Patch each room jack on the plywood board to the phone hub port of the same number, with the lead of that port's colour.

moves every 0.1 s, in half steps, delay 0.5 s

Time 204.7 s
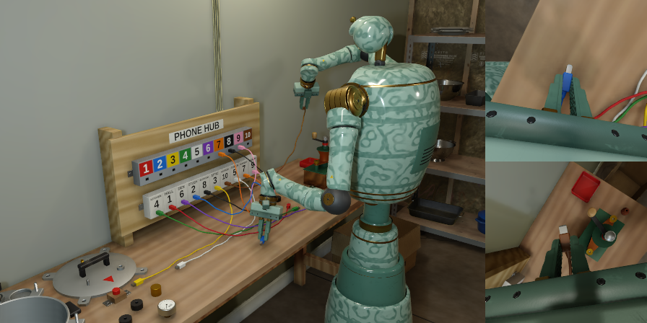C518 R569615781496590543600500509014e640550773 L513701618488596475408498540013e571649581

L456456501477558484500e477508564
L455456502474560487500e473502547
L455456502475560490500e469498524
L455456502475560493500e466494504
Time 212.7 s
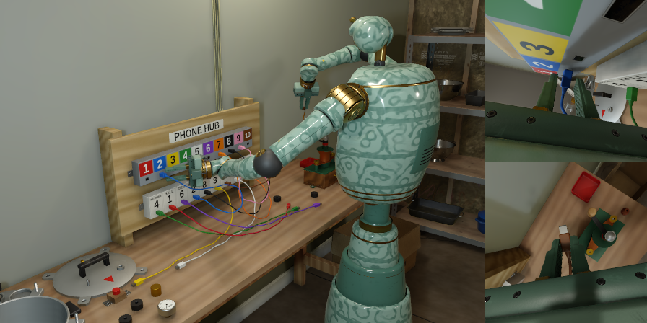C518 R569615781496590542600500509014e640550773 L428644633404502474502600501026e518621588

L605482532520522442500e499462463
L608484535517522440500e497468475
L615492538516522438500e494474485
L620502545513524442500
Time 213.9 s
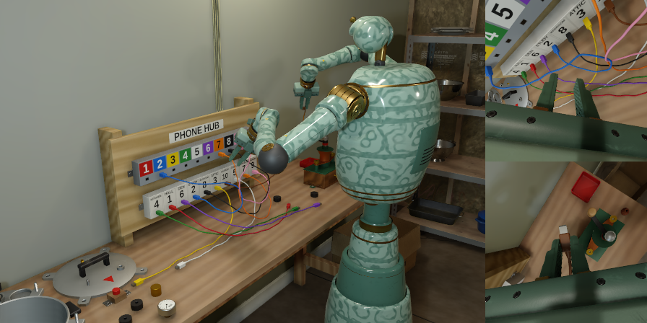C518 R569615781496590543600500509014e640550773 L493642656451584524587549507026e519613573

L611554560502532476500e532564556
L608556560505532481500e539562554
L605558561505530484500e546560552
L602558561507530485500e551554551
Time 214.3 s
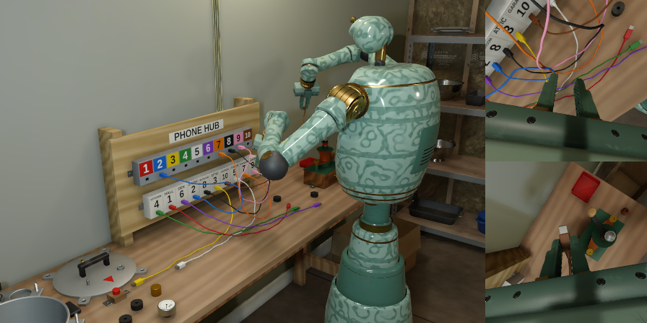C518 R569615781496590543600500509014e640550773 L518652669481592534596525486026e521623582

L599558561507530485500e553548550
L598560560507530485500e554544551
L592568558507530488500
L582574555506528489500
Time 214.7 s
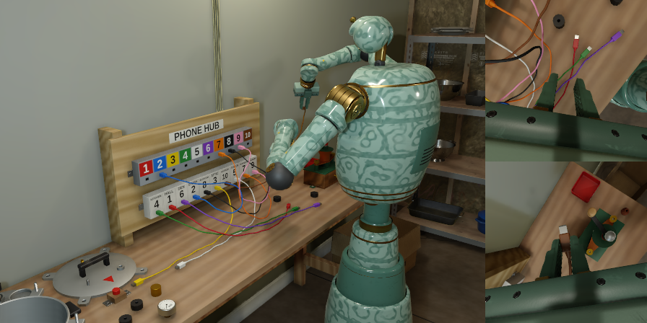C518 R569615781496590543600500509014e640550773 L542665682504593537593510464026e529636595

L562574544506522492500
L542568534505518494500
L524550521504512495500
L510532513
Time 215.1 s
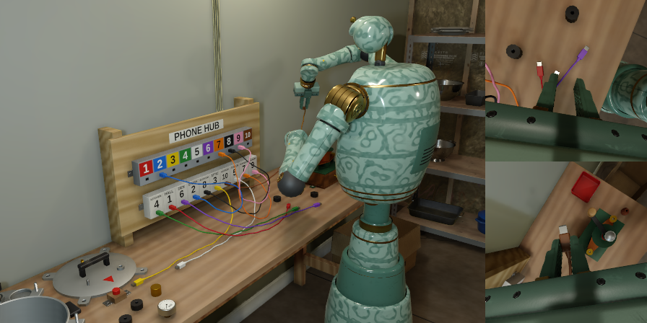C518 R569615781496590543600500509014e640550773 L563678695523590537583502444026e541646606

L503514505
L500504500502500501500
hold
hold
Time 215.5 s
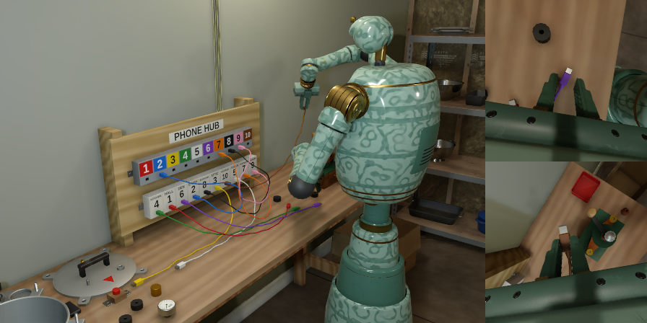C518 R569615781496590543600500509014e640550773 L575693704534587536573500431026e547649613

L500506497500504500500
L499514494500508500500
L498524493500514500500
L497534490500518500500
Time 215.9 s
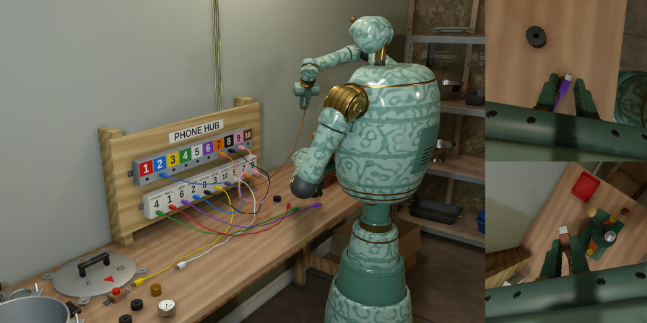C518 R569615781496590543600500509014e640550773 L576696705535587536572500431026e548649613

L497536490500514500500
L499534494
L501528498
L500522500
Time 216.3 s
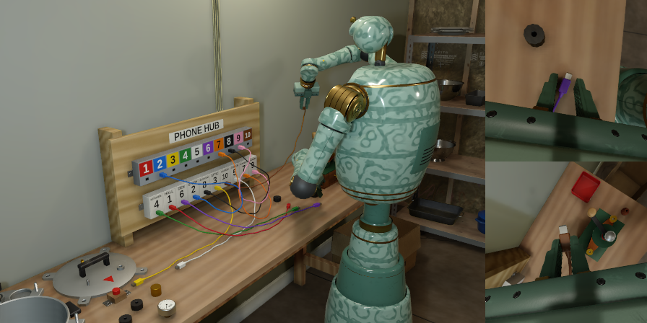C518 R569615781496590543600500509014e640550773 L576698704536586535569500428026e548649613

hold
hold
hold
L501500498
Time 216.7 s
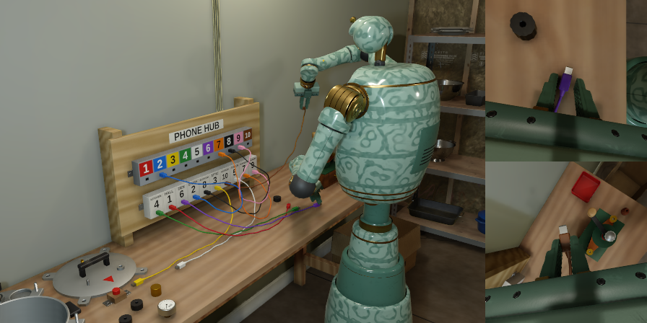C518 R569615781496590543600500509014e640550773 L576705703539586532563500422026e548649614

L501500498500500500474
hold
hold
hold
